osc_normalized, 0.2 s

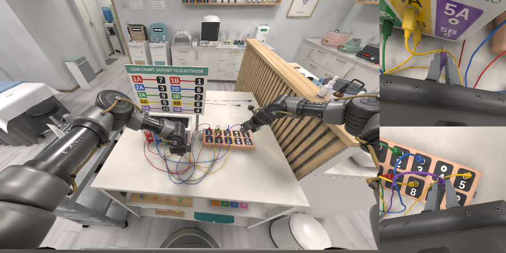R 674 -332 117, 39 15 -91, 44 -90 4, 12. L 584 42 51, 54 -4 -84, -8 -100 0, 12. Base. Head 0 45. Camera 132 0 691, 71 0 -71, 0 -100 0

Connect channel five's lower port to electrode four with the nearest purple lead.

[0.002, 0.001, -0.010, 0.000, 0.000, 0.000, 1.00, 0.009, -0.001, -0.006, 0.002, -0.005, -0.002, 1.00, 0.000, 0.000, 0.000, 0.000, 0.000]
